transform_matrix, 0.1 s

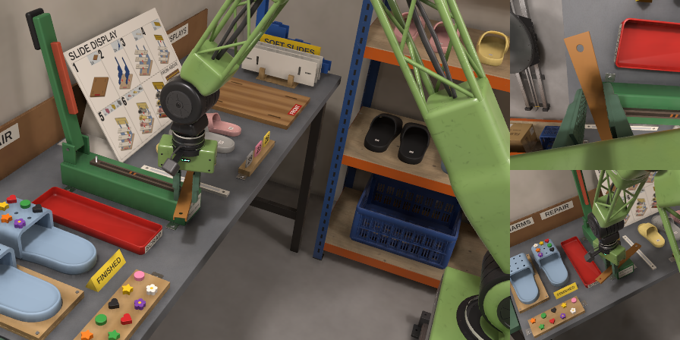R 720 12 97, 0 0 -100, 95 32 0, 26. Camera 258 909 834, 28 -79 -54, -92 -39 10
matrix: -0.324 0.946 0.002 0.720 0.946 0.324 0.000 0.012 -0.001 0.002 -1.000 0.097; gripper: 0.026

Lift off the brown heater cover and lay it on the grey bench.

matrix: -0.086 0.996 0.002 0.700 0.996 0.086 -0.001 0.023 -0.001 0.002 -1.000 0.082; gripper: 0.016
